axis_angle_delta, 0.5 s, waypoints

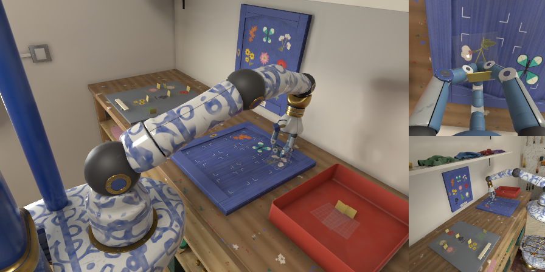R 643 19 45, -18 -5 -98, 38 92 -11, 0, tips 0 -5 145, 7 2 146, -7 6 145. Base. Camera -36 -451 593, 49 69 -53, 82 -56 3

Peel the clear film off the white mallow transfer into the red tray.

position: -0.9 0.0 1.6; rotation: 0.11 -0.64 -0.76 17.6; gripper: 2.0; thumb: 0.0 1.8 -1.1; index: -2.7 -1.2 -2.1; middle: 2.3 -1.4 -1.8
base: 0.0 0.0 0.0
